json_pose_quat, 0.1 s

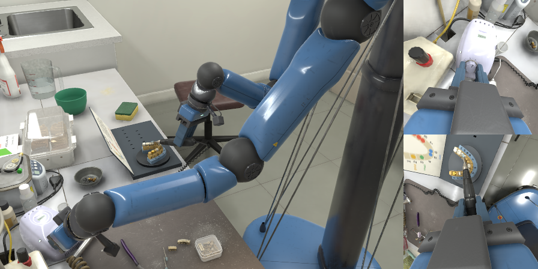R 454 55 100, 38 6 -92, -46 -85 -25, 26. L 694 416 53, 60 -34 -72, -45 -89 5, 27. Base. Camera 316 995 716, 7 -84 -53, -100 -8 -1
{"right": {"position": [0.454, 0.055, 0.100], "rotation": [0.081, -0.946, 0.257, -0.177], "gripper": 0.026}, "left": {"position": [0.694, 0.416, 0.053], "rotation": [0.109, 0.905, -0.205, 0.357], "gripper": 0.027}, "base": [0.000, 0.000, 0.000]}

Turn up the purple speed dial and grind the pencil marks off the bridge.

{"right": {"position": [0.454, 0.054, 0.100], "rotation": [0.082, -0.947, 0.257, -0.176], "gripper": 0.014}, "left": {"position": [0.695, 0.415, 0.053], "rotation": [0.106, 0.905, -0.203, 0.358], "gripper": 0.018}}
